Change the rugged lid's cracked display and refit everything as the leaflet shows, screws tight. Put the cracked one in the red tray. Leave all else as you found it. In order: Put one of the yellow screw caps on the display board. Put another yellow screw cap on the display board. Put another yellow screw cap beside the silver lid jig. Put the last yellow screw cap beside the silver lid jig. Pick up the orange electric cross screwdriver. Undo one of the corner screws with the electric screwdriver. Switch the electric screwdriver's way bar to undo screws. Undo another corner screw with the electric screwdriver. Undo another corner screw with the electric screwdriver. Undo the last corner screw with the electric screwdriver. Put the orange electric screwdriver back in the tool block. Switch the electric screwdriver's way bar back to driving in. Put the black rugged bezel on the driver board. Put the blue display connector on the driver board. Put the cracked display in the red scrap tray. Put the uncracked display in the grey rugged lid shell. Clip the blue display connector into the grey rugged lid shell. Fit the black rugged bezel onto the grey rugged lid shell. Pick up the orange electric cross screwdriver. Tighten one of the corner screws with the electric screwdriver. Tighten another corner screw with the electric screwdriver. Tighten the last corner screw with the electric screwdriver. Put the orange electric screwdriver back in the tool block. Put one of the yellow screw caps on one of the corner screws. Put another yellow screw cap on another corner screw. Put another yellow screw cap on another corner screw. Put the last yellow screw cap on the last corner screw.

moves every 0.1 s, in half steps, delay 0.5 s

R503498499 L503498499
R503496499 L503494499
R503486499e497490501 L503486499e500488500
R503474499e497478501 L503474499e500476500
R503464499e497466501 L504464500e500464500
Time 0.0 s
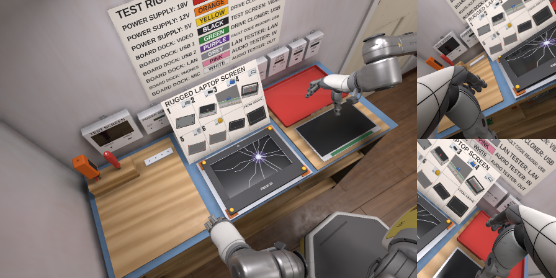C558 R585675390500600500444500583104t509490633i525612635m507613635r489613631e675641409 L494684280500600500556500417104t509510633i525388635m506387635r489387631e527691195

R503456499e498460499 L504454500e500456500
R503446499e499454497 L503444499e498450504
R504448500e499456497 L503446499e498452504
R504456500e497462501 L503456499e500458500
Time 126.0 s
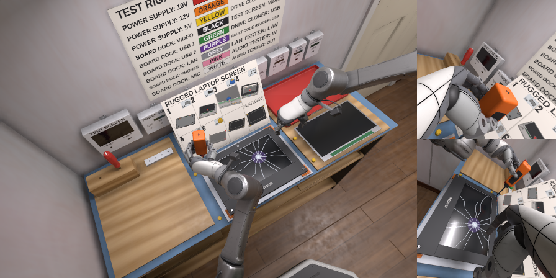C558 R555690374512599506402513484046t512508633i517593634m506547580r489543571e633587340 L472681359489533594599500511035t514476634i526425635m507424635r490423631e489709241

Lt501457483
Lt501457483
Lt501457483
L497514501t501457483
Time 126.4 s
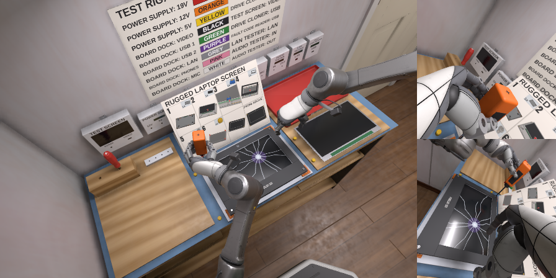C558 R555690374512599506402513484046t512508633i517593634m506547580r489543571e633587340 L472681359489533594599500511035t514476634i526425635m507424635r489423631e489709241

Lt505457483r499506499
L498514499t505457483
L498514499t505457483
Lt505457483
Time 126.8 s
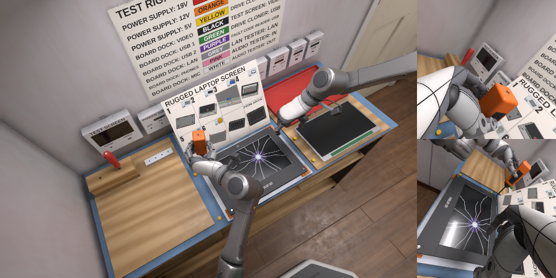C558 R555690374512599506402513484046t512508633i517593634m506547580r489543571e633587340 L473681359489533594599500511035t514476634i526425635m507424635r489423631e489709242

Lt505457483
Lt505457483
Lt505457483
Lt505457483
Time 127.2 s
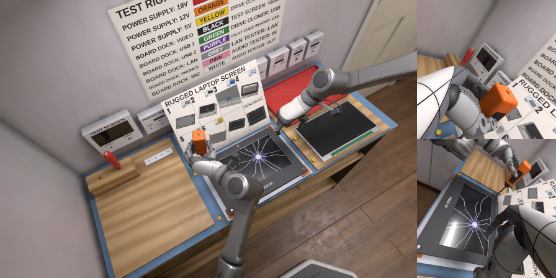C558 R555690374512599506402513484046t512508633i517593634m506547580r489543571e633587340 L473681359489533594599500511035t514476634i526425635m507424635r489423631e489709242

Lt505457483
L497516501t505457483
Lt505457483
L497516501t505457483
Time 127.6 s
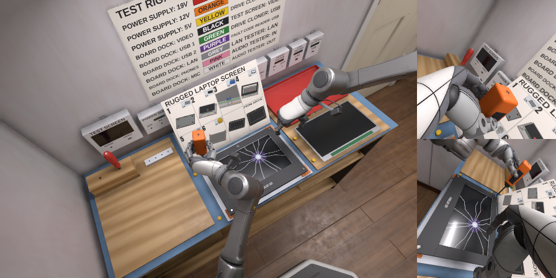C558 R556690374512599506402513484046t512508633i517593634m506547580r489543571e633587340 L473680359489533594599500511035t514476634i526425635m507424635r489423631e489709242

Lt505457483
Lt505457483
Lt505457483
L498516499t505457483
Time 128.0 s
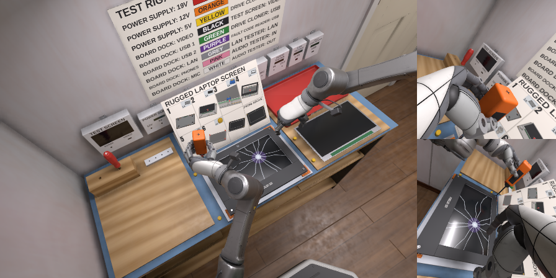C558 R556690374512599506402513484046t512508633i517593634m506547580r489543571e633587340 L473680359489533594599500511035t514476634i526425635m507424635r489423631e489709242

Lt505457483
Lt505457483
L497514501t505457483
Lt505457483
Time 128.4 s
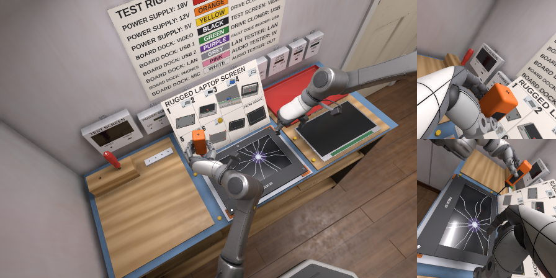C558 R555690374512599506402513484046t512508633i517593634m506547580r489543571e633587340 L472680359489533594599500511035t514476634i526425635m507424635r489423631e489709242

Lt505457483
Lt505457483
Lt505457483
Lt505457483
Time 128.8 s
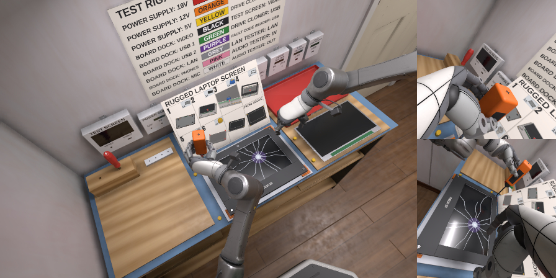C558 R555690374512599506402513484046t512508633i517593634m506547580r489543571e633587340 L472680359489533594599500511035t514476634i526425635m507424635r489423631e489709242

Lt505457483
Lt505457483
Lt505457483
Lt505457483
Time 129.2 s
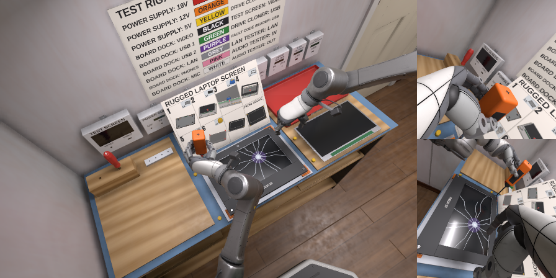C558 R555690374512599506402513484046t512508633i517593634m506547580r489543571e633587340 L472680359489533594599500511035t514476634i526425635m507424635r489423631e489709242

L498510499t505457483
L498504499t505457483
L497498501t505457483
L500492500t505457483
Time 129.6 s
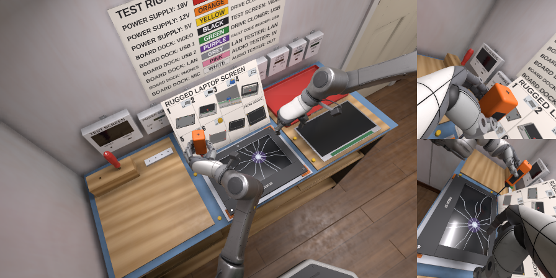C558 R555690374512599506402513484046t512508633i517593634m506547580r489543571e633587340 L472680359489533594599500511035t514476634i526425635m507424635r489423631e489709242

L501486498t505457483e494490508
L502478496t505457482i497525491e491488509
L500470496501500498500t505457482e494486513
L500462496499500497500t505457483e495484518
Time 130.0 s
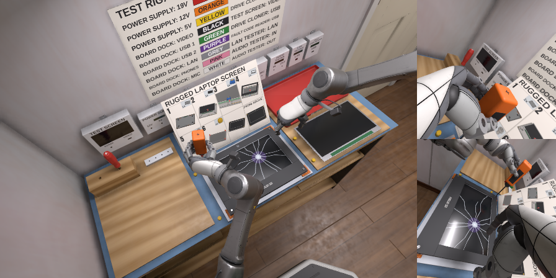C558 R555690375512599506402513484046t512508633i517593634m506547580r489543571e633587340 L472680359489534593599500512035t514476634i526425635m507424635r489423631e489709242

L511464474499498497500t505457483e498494508
L531476439498496499500t505457483e505512487
L545488411498494499500t505457483e512528468
L552494401500494500500t505457483e517532462
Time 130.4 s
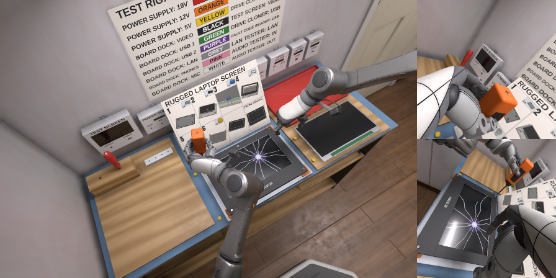C558 R555690375513599506402513484046t512508633i517593634m506547580r489543571e633587340 L472677359489534593599499512035t514476634i525425635m507424635r488423631e488707244

L552498401t504457483e521534459
L551500403500496500500t504457483e521532459
L551502403500494500500t504457483e523530463
L554502402t504457483e547540465
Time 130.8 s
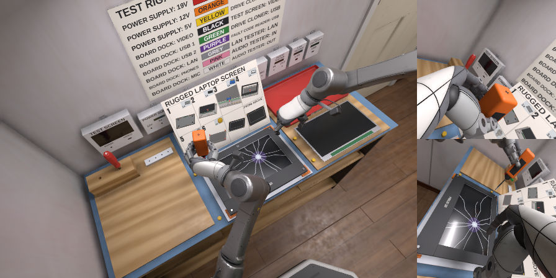C558 R555690375513599506402513484046t512508633i517593634m506547580r489543571e633587340 L477672348487535593599498514035t514476634i525425635m507424635r488423631e489709241

L552508405500496500500t504457483e585558464
L548518414500496500500t504457483e613564454
L532528440500496500500t504457483e595550449
L514532471t504457483
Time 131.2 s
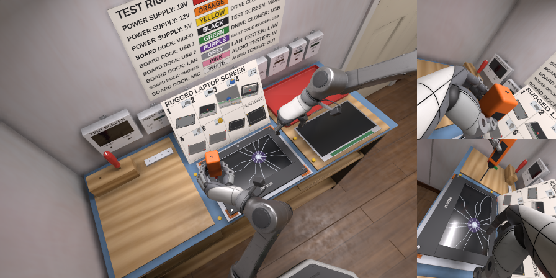C558 R555690375512599506402513484046t512508633i517593634m506547580r489543571e633587340 L487672327484535592598498518035t514476634i525425635m507424635r488423631e493716232

L504526493t504457483
L501514498t504457483
L501502498t504457483
Lt504457483
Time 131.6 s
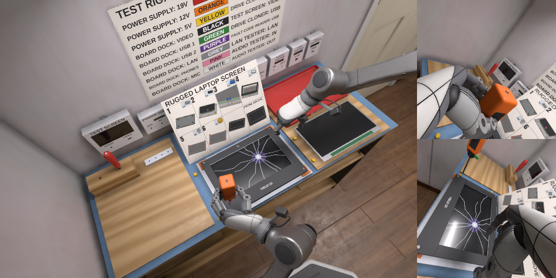C558 R555690374512599506402513484046t512508633i517593634m506547580r489543571e633587340 L497675310482535592598498520035t514476634i525425635m507424635r488423631e512728223

Lt504457483
Lt504457483
L499498497t503457483
L499500497t503457483
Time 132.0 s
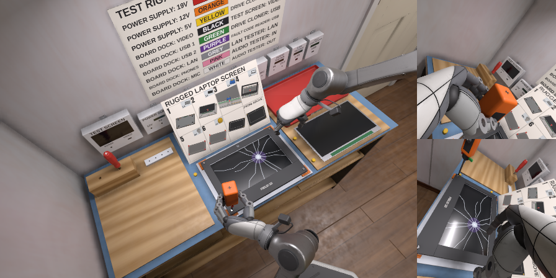C558 R555690375513599506402513484046t512508633i517593634m506547580r489543571e633587340 L497679310481535592598498521035t514476634i525425635m507424635r488423631e514729219

L499502497t503457483
L502504496t503457483i498524492
L502506496t503457483
L501508498t503457483
L501510498t503457483
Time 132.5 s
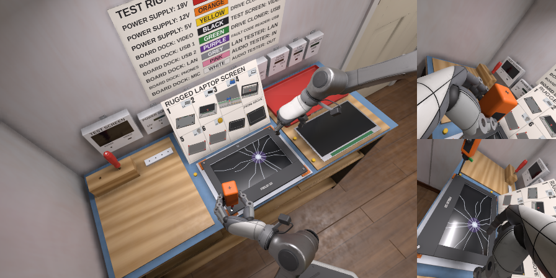C558 R555690375512599506402513484046t512508633i517593634m506547580r489543571e633587340 L497679310481535592598498521035t514476634i525425635m507424635r488423631e514729218

L501510498t503457483
L501514498t503457483
Lt503457483
Lt505457483i497525492r500507498
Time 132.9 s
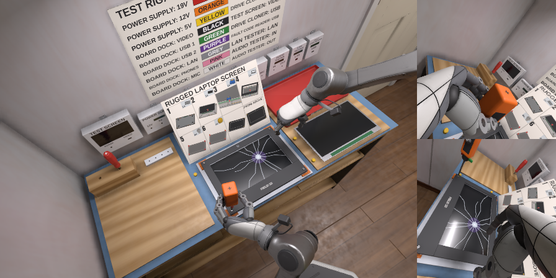C558 R555690375512599506402513484046t512508633i517593634m506547580r489543571e633587340 L497680310481535592598498521035t514476634i525425635m507424635r488423631e514730217

Lt505457483
Lt505457483
Lt505457483i496525491
Lt505457483r500506499
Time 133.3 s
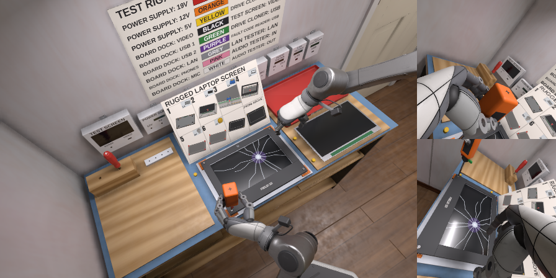C558 R556690374512599506402513484046t512508633i517593634m506547580r489543571e633587340 L497681309481534592598498520035t514476634i526425635m507424636r489423631e515730215

Lt505457483
Lt505457483
Lt505457483
Lt505457483
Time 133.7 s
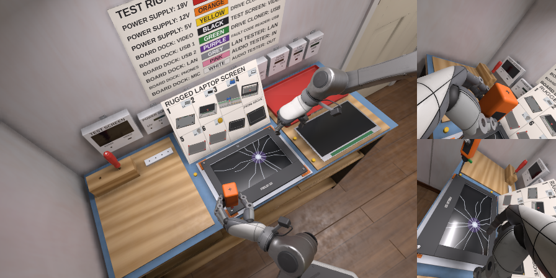C558 R555690374512599506402513484046t512508633i517593634m506547580r489543571e633587340 L497681309482534592598498520035t514476634i527425636m507424636r489423631e515730215

Lt505457483
Lt505457483
Lt505457483
L497514501t505457483
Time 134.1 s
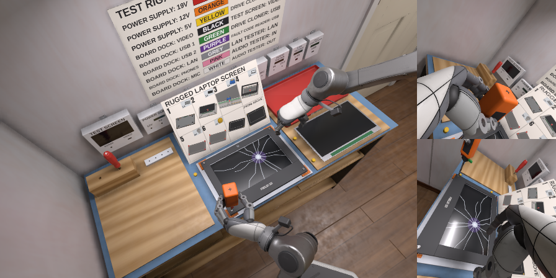C558 R556690374512599506402513484046t512508633i517593634m506547580r489543571e633587340 L497681309481534592598498521035t514476634i526425635m507424636r489423631e515730215

Lt505457483
L499514502t505457483
Lt505457483
Lt505457483
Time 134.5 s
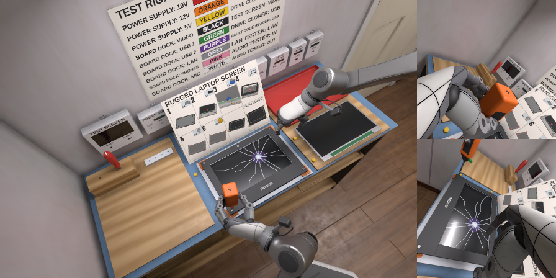C558 R556690374512599506402513484046t512508633i517593634m506547580r489543571e633587340 L497681309481534592598498521035t514476634i526425635m507424636r489423631e515730216

Lt505457483
L497514501t505457483
Lt505457483
Lt505457483
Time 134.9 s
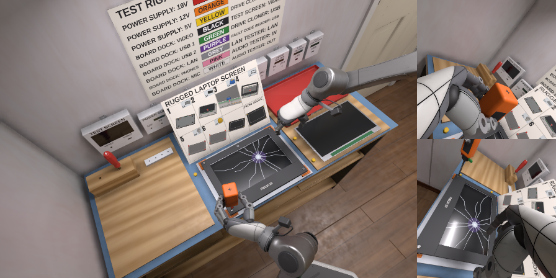C558 R556690374512599506402513484046t512508633i517593634m506547580r489543571e633587340 L497680309481534592598498521035t514476634i526425635m507424636r489423631e515730216

Lt505457483
Lt505457483
L498514504t505457483
Lt505457483
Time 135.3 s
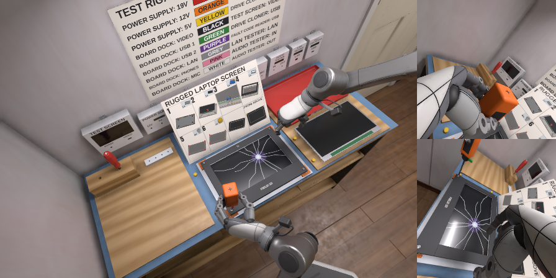C558 R556690374512599506402513484046t512508633i517593634m506547580r489543571e633587340 L497680309481534592598498521035t514476634i526425635m507424636r489423631e515730216

Lt505457483
Lt505457483
Lt505457483
Lt505457483
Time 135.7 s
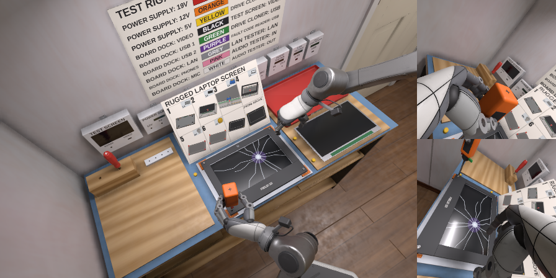C558 R556690374512599506402513484046t512508633i517593634m506547580r489543571e633587340 L497680309481534592598498521035t514476634i526425635m507424636r489423631e515730216

Lt505457483
Lt505457483
Lt505457483
Lt505457483
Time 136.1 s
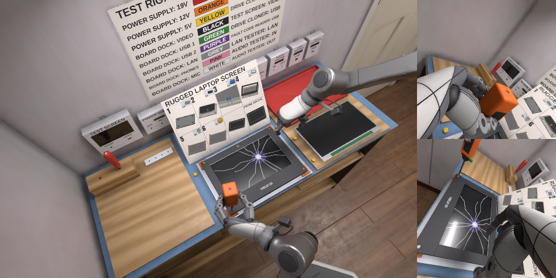C558 R556690374512599506402513484046t512508633i517593634m506547580r489543571e633587340 L497680309481534592598498521035t514476634i526425635m507424636r489423631e515730216

Lt505457483
Lt505457483
Lt505457483
Lt505457483
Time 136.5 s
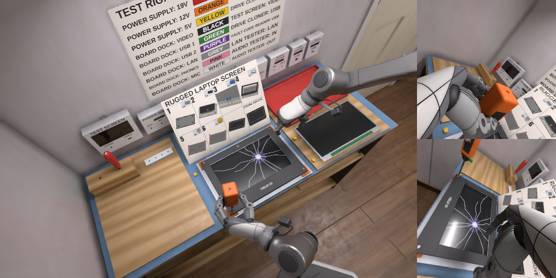C558 R556690374512599506402513484046t512508633i517593634m506547580r489543571e633587340 L497680309481534592598498521035t514476634i526425635m507424636r489423631e515730216

Lt505457483
Lt505457483
Lt505457483
R505500503503502499500 L499510502t505457483
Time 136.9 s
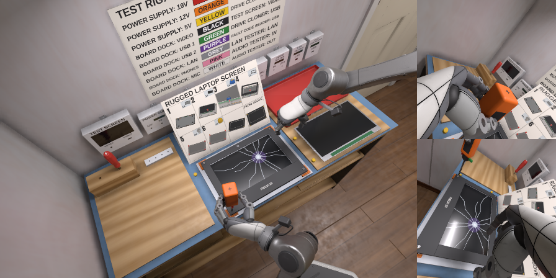C558 R556690374512599506402513484046t512508633i517593634m506547580r489543571e633587340 L497680309481534592598498521035t514476634i526425635m507424636r489423631e515730216

R515502510502506501500e517508506 L499504502t505457483
R531504522502514501500e539514511 L497498501t505457483
R553506538504524502500e556518513 L500492500t505457483r500507498
R569506546504530502500e566518511 L503486499t505457483
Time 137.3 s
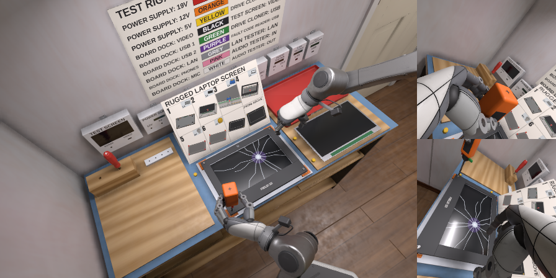C558 R556690374512599506402513484046t512508633i517593634m506547580r489543571e633587340 L497680309481534592598498521035t514476634i526425635m507424636r489423631e515730216

R577506548504532502500e569522510 L502480496t505457483
R579506551505534503500e567526509 L502472496t505457483r500506499
R579508553505534503500e564528506 L505464498t505457483e491488536
R575510551504532502500e556526504 L526466511502506501500t505457483e497488541
